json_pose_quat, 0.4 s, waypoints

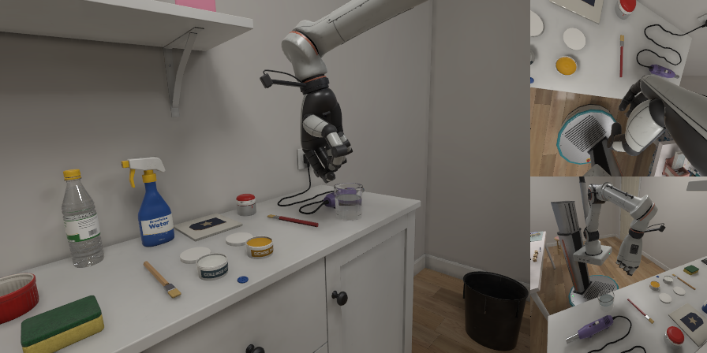R 471 -328 966, -37 56 -74, 14 -75 -64, 18, tips 24 39 154, 24 94 156, 9 62 105, -14 57 94, -30 55 85. Camera 555 318 1095, 11 -98 -19, -99 -10 -7
{"arm": {"position": [0.471, -0.328, 0.966], "rotation": [0.325, -0.923, -0.133, 0.155], "gripper": 0.018, "thumb": [0.024, 0.039, 0.154], "index": [0.024, 0.094, 0.156], "middle": [0.009, 0.062, 0.105], "ring": [-0.014, 0.057, 0.094], "little": [-0.030, 0.055, 0.085]}}

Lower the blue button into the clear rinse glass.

{"arm": {"position": [0.532, -0.288, 0.942], "rotation": [0.239, -0.957, -0.014, 0.165], "index": [0.024, 0.095, 0.156], "ring": [-0.014, 0.057, 0.093], "little": [-0.030, 0.055, 0.084]}}
